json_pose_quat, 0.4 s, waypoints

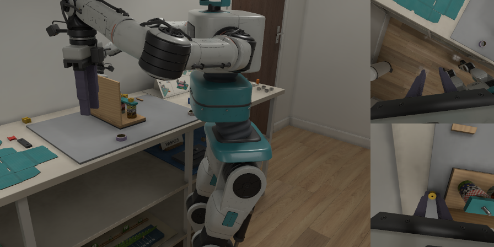R 572 -446 826, 20 17 -97, -64 77 0, 25. L 441 260 1067, 0 0 -100, -26 -97 0, 44. Base. Camera 273 1101 1359, -10 -92 -38, -100 10 2
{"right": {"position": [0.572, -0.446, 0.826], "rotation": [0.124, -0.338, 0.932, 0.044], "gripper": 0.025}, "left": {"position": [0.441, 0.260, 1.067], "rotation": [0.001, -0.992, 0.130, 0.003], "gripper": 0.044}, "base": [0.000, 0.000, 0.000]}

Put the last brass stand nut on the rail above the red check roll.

{"right": {"position": [0.570, -0.446, 0.860], "rotation": [0.123, -0.341, 0.931, 0.044], "gripper": 0.000}, "left": {"rotation": [0.001, -0.991, 0.132, 0.003]}}
